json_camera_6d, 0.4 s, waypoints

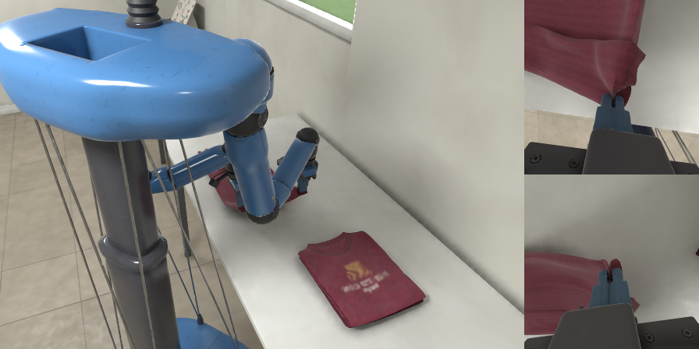R 148 47 1546, -2 75 66, 37 62 -69, 5. L -73 96 1468, 8 78 62, 38 55 -74, 3. Base. Camera 1050, 2 -83 -56
{"right": {"position": [0.148, 0.047, 1.546], "rotation": [0.928, -0.233, 0.291, 0.373, 0.618, -0.692], "gripper": 0.005}, "left": {"position": [-0.073, 0.096, 1.468], "rotation": [0.921, -0.293, 0.257, 0.382, 0.551, -0.742], "gripper": 0.003}, "base": [0.000, 0.000, 0.000]}

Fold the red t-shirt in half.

{"right": {"position": [0.144, -0.002, 1.530], "rotation": [0.928, -0.267, 0.259, 0.372, 0.693, -0.618], "gripper": 0.000}, "left": {"position": [-0.076, 0.048, 1.452], "rotation": [0.905, -0.394, 0.161, 0.387, 0.604, -0.697], "gripper": 0.005}, "base": [0.000, 0.000, 0.000]}
